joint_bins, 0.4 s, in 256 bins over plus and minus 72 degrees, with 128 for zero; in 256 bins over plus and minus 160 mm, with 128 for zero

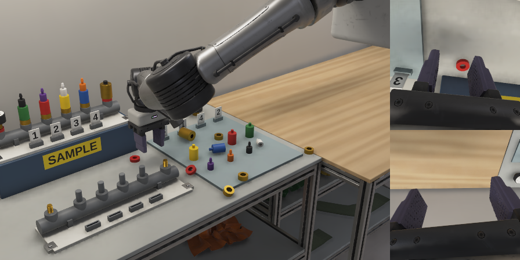R joints 72 53 -78 132 80 -95 78, 380 -203 1058, 0 0 -100, 0 100 0, 94. L joints 35 56 -60 95 60 -74 26, 453 371 822, 0 0 -100, 16 99 0, 44. Torso joints 420. Base. Camera -408 1152 1428, 60 -67 -44, -75 -66 -1

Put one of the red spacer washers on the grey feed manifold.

128 128 128 128 128 128 128 255 131 128 129 125 130 126 125 119 128 128 128 128
